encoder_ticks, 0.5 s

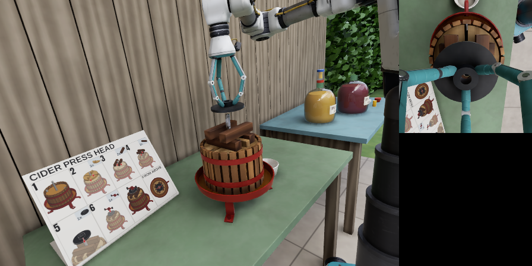R joints 82 37 -81 124 87 -98 -31, 470 -67 360, 0 -1 -100, -46 89 -1, 33, tips 0 -22 198, 20 12 199, -20 12 199. Torso joints 479. Base. Camera 343 640 493, 30 -90 -30, -95 -27 -14
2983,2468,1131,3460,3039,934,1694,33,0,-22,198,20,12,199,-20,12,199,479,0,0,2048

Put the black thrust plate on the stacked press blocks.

2982,2459,1125,3454,3031,941,1688,18,0,4,189,-15,-10,182,17,-8,182,480,0,0,2048
